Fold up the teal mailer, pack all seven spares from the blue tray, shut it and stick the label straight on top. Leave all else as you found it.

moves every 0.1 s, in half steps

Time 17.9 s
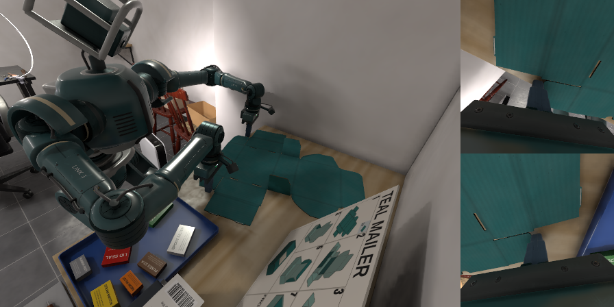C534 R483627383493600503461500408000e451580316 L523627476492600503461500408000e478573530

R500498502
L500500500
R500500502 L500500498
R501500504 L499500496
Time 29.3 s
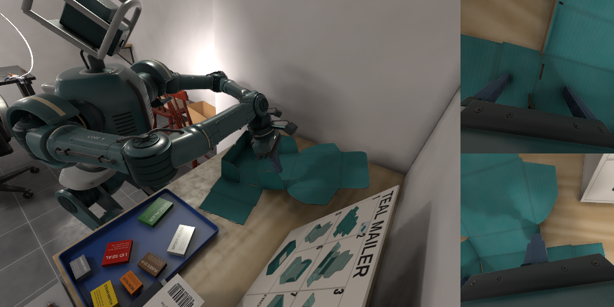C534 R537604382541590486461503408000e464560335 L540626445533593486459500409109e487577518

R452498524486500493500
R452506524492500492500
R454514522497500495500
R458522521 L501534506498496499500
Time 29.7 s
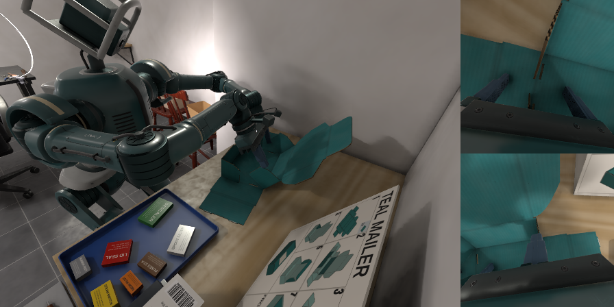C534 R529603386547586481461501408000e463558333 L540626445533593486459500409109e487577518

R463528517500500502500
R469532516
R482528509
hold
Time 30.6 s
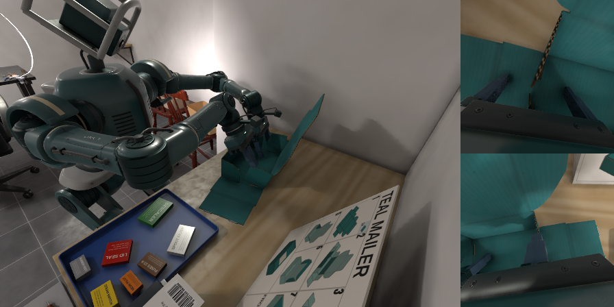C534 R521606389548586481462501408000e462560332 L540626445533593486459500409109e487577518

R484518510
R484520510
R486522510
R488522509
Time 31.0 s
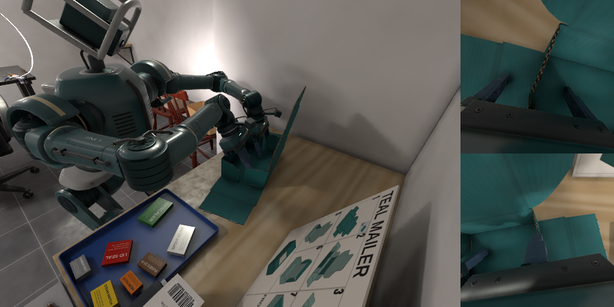C534 R517609391547586481461501408000e463561332 L540626445533593486459501409109e487577518

R493516506
hold
hold
hold
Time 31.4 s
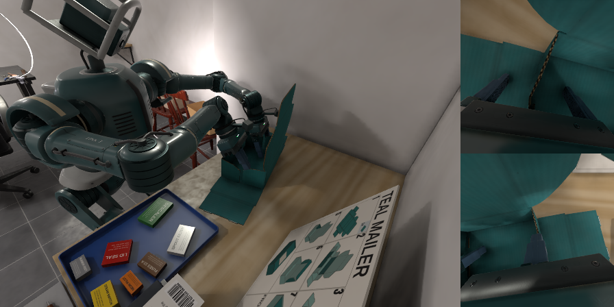C534 R516610391547586481461501408000e463561332 L540626445533593486459501409109e487577518

L499526504498502499500
L499518502498506499460
L499518502495504497460
L498518500495502497460
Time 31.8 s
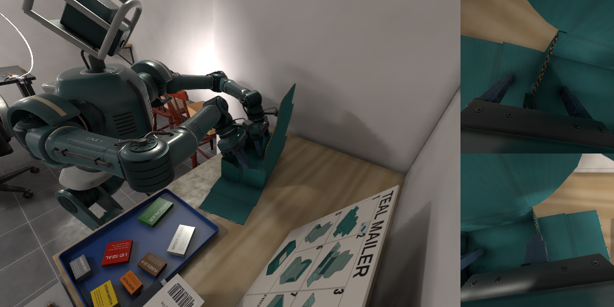C534 R516610391547586481461500408000e463561332 L540626445532594485458500409092e487577518

L498518499497502497460
L500518498497502497460
L499518496495500497460
L499518496495500497460
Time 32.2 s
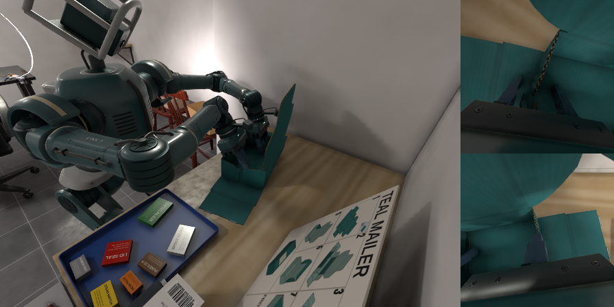C534 R516610392547586481461500408000e463561332 L540626446532594485457500410056e487577519

L499518496497500497460
L499518496497500497460
L500518498497498497460
L500518500499498496466
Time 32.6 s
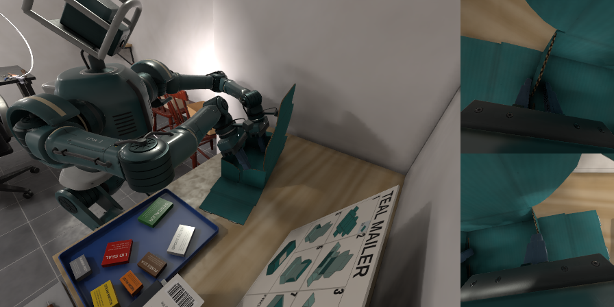C534 R516610391547586481461501408000e463561332 L540626445532594485457500410020e487577519

hold
L500518502497500497500
hold
hold
hold
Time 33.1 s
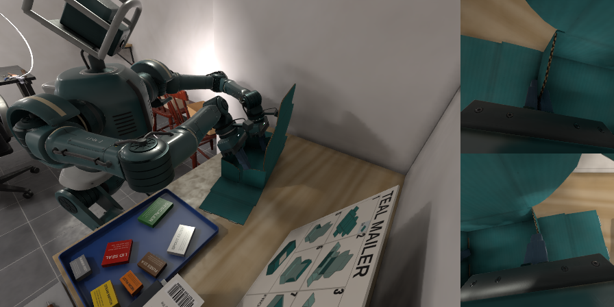C534 R516610391547586481461501408000e463561332 L540626445532594486458501409003e487577518

R496482499498502500500 L500516502
R482464494498502499500 L500514502
R451462483496504491500 L500512500
R419478471495506487500 L500510500
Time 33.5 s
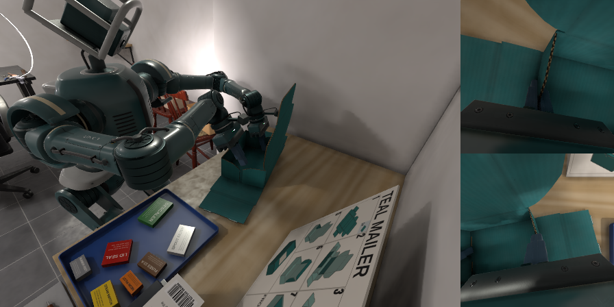C534 R511604390549585479460500408000e461558330 L540626445532594485458500409002e487577518

R405500468494506485500 L500508500
R406522470492504485500e483482471 L500506500
R409542473492504485500e489466488 L500504500
R411550475492502485500e497466503 L500502498
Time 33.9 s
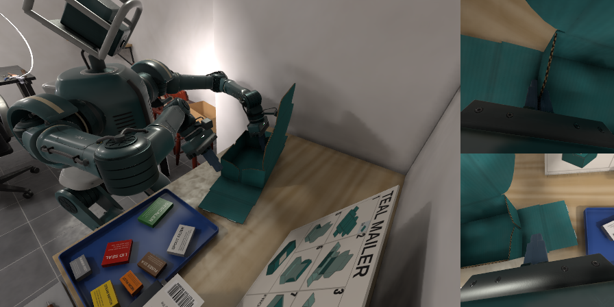C534 R491607383558577473457501410000e458554324 L540626445532593485457500410002e487577519

R412554477493502487500e508488515 L500500498494502500500
R420556477493500487500e515514519 L500498498488500503500
R462560479e509530512 L500498500483500506500
R508558482498500499500 L500500500483500508500
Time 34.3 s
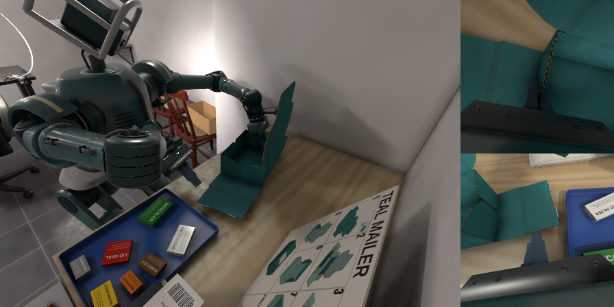C534 R476619379565570470457501409000e459556326 L540625445530593478457493410002e486577521

R531538482 L500500500487500505500
R533514484 L500500500490500502500
R532500486
R530496486504500499500
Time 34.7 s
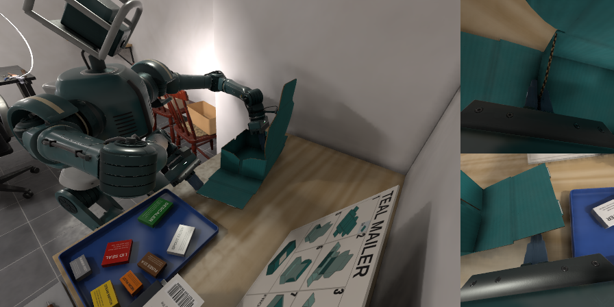C534 R483624375564570469457500410000e457557323 L540625445527592472457486411002e484578522

R522476497519500493500 L502500500502500500500
R512454507535500485500e459482442 L502500500507500496500
R511440518547500480500e451486444 L500502498513500493500
R513440526549500480500e454496448 L498504499515502492500
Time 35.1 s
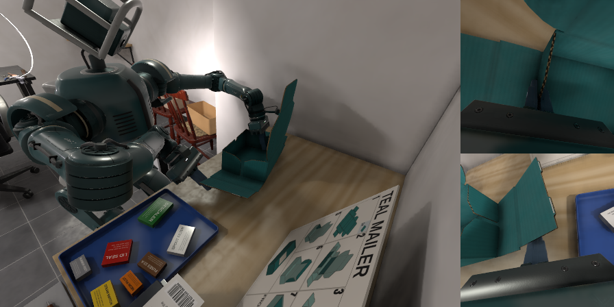C534 R486616376570569485458523412000e450554313 L540625444529593476458490410003e485577521

R518438539548498478500e463506460 L500514500515502492500
R522438548548498478500e477510475 L500522502516502490500e508502490
R527450557543496483500e494514493 L499524502e506500492
R535464557537494491520e502512501
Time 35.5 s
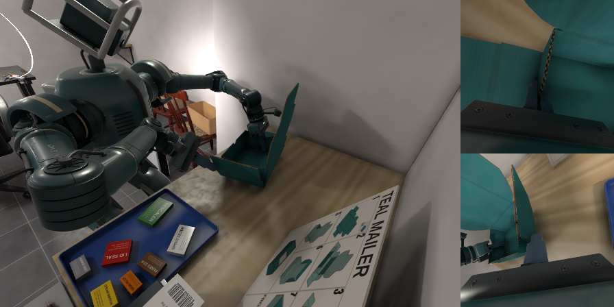C534 R490604385580560508465557426000e445556307 L540625444532593483457498410002e487577519

R548480529524488506500e481500482
R560488493515480519536e456488466
R566492473511476526500e449478459
R562492474511478526500e466478478
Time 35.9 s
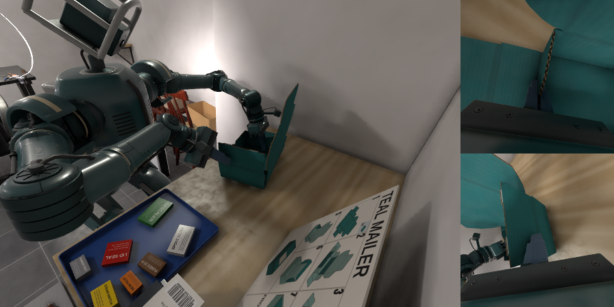C534 R501600387571566525467563430000e439554302 L540625444533593484457499410002e487577519

R541492484508486517500e481486488
hold
hold
hold
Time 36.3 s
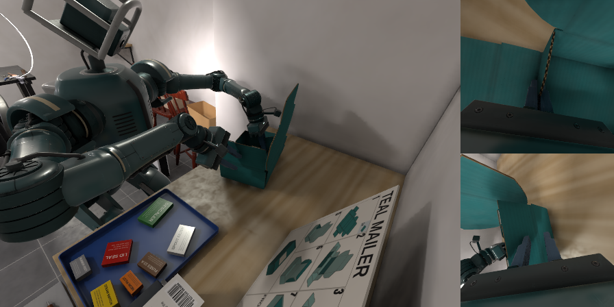C534 R506599385564570532467563430032e436552301 L540625444532593483457499410002e487577519

hold
hold
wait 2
R501502504
hold
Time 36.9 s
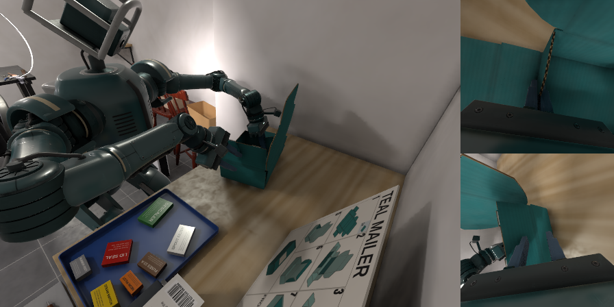C534 R506599385564570532466563430036e436552301 L540625444533593484457499410002e487577519

hold
hold
R522508521501494504525
R539518540500490508536
R543536549493492512500
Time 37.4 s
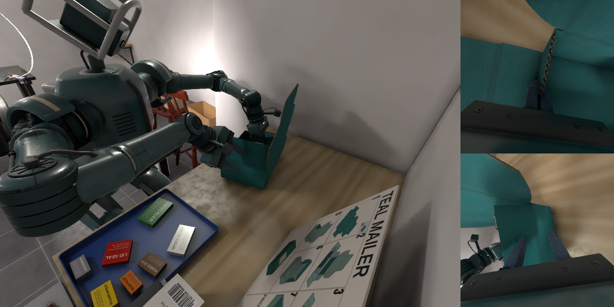C534 R510601389561571534467562429050e441553305 L540625444533593484457500410002e487577518

R536548545484496512515e563494563
R527556534469500516500
R520554522454502522483
R512548507450502523500
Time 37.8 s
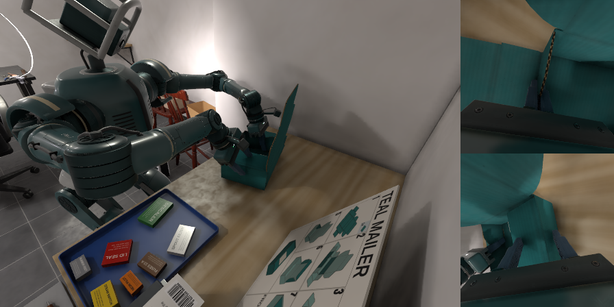C534 R515611396551584519462542418056e454550320 L540625444533593485458501409002e487577518

R512542497451500520480
R511542493461500518500
R515542494468500514490
R513540493476500512491
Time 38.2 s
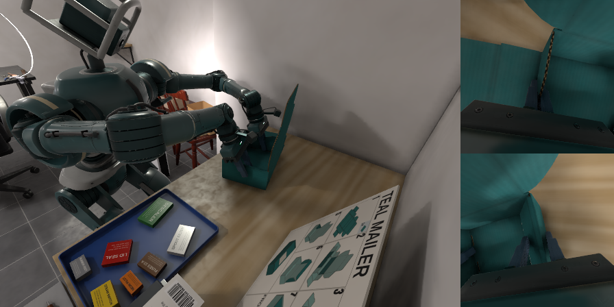C534 R516617394540591491458510410032e462547334 L540625445533593486458501409002e487577518

R513538495482500509500
R505528488491500504500
R497518480498500500494
R491508471
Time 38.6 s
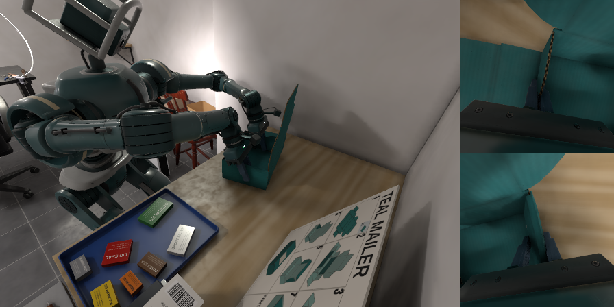C534 R517621393537592485459501409027e463548338 L540625445533593485458501409002e487577518

R490508467499502502490e488488478
R495506470e493490487
R498506476e497496495
Re500500498
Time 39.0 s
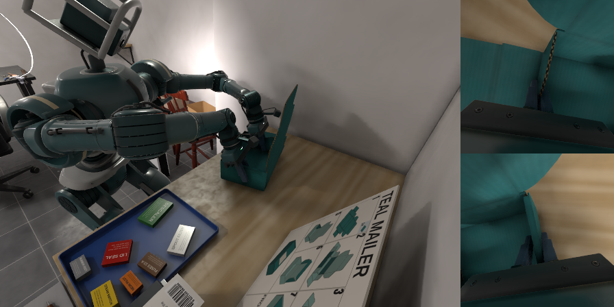C534 R516621391537592487459503409019e462547335 L540625444533593485458501409002e488577518

R500506482492502502500
hold
hold
R502514485494502501494
